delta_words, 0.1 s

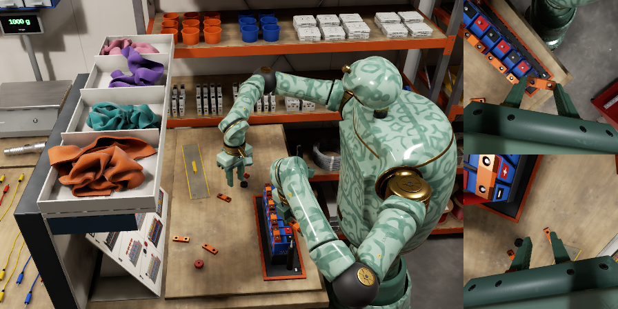R -3 954 1106, 1 100 0, -75 1 -66, 34. L 160 891 841, 16 98 12, 62 -1 -78, 50. Base. Camera 1077, -1 61 79, 100 2 0

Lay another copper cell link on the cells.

R left 34 down 36 away 17 ccw 12 L left 9 down 7 away 29 tipaway 1 cw 18 close 8 B500500500
